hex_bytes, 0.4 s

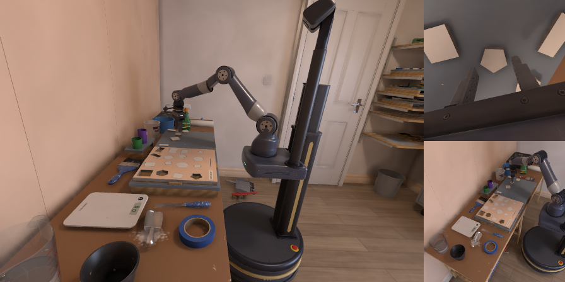R -203 384 1275, 0 100 0, -51 0 86, 54. Base. Camera 484, 2 34 94, 100 -7 0

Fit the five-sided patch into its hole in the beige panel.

8077DD9098017FD81B824800800800
